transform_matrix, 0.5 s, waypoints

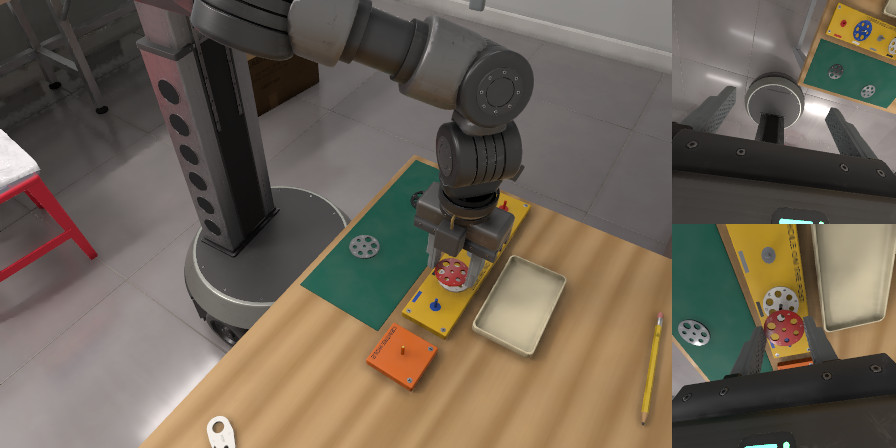R 637 -290 58, 0 1 -100, 100 -7 0, 47. L 526 33 301, 0 0 -100, 0 -100 0, 110. Camera 750 -733 628, -38 56 -74, 85 53 -4
right matrix: 0.067 0.998 0.000 0.637 0.998 -0.067 0.005 -0.290 0.005 0.000 -1.000 0.058; gripper: 0.047
left matrix: 1.000 0.000 0.000 0.526 0.000 -1.000 0.001 0.033 0.000 -0.001 -1.000 0.301; gripper: 0.110

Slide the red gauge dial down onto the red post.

right matrix: 0.068 0.998 0.000 0.646 0.998 -0.068 0.005 -0.148 0.005 0.000 -1.000 0.057; gripper: 0.038
left matrix: 1.000 0.000 -0.001 0.526 0.000 -1.000 0.000 0.034 -0.001 0.000 -1.000 0.301
